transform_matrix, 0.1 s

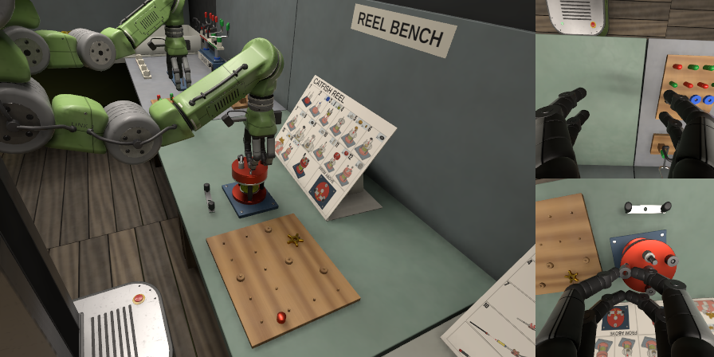R 526 -128 152, 0 0 -100, 12 99 0, 12, tips 18 -13 146, 18 15 146, -18 7 143, -18 -6 143. L 446 401 203, 0 0 -100, -1 100 0, 108, tips 18 62 147, 18 -62 146, -18 -62 147, -18 62 147. Base. Camera 229 -758 588, 38 73 -57, 90 -43 6
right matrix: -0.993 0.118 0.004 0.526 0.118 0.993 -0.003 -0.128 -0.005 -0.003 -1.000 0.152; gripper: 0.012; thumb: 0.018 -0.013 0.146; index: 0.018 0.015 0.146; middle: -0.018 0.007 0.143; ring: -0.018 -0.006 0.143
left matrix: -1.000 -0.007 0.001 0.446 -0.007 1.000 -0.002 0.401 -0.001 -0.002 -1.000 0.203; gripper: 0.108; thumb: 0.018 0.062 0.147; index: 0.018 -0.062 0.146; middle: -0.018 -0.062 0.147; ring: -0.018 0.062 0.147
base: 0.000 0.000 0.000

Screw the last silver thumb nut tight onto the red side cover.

right matrix: -0.987 0.159 -0.004 0.526 0.159 0.987 -0.002 -0.124 0.004 -0.002 -1.000 0.149; gripper: 0.000; thumb: 0.018 -0.004 0.143; index: 0.018 0.002 0.141; middle: -0.018 0.002 0.141; ring: -0.018 -0.001 0.141
left matrix: -1.000 -0.007 0.000 0.446 -0.007 1.000 -0.002 0.401 0.000 -0.002 -1.000 0.203; thumb: 0.019 0.063 0.146; index: 0.018 -0.062 0.147
